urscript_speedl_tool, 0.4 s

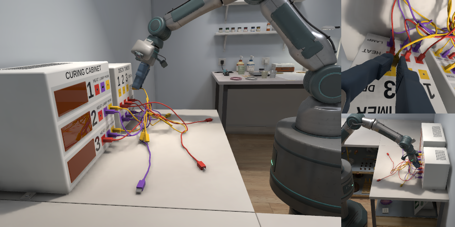R -147 152 895, -42 89 -14, -5 -18 -98, 12. Base. Camera 314, -1 30 96, 100 3 0

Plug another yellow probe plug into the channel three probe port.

speedl(in_tool([-0.010, 0.000, 0.007, 0.00, 0.00, 0.00]), a=5)
rq_move(254)
set_base([0.000, 0.000, 0.000])
